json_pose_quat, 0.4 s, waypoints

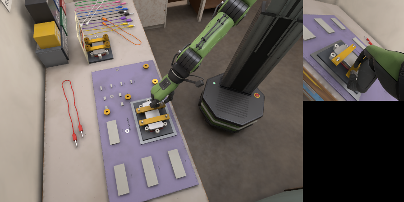R 663 -461 59, 1 -1 -100, 76 -65 1, 11, tips 18 29 106, 18 65 108, 7 43 74, -10 40 66. Base. Camera 1033 -369 728, -48 -18 -86, -35 94 1
{"arm": {"position": [0.663, -0.461, 0.059], "rotation": [0.007, 0.908, 0.420, 0.002], "gripper": 0.011, "thumb": [0.018, 0.029, 0.106], "index": [0.018, 0.065, 0.108], "middle": [0.007, 0.043, 0.074], "ring": [-0.010, 0.040, 0.066]}, "base": [0.000, 0.000, 0.000]}

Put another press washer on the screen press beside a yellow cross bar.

{"arm": {"position": [0.671, -0.468, 0.063], "rotation": [0.005, 0.907, 0.421, 0.003], "ring": [-0.010, 0.041, 0.066]}}
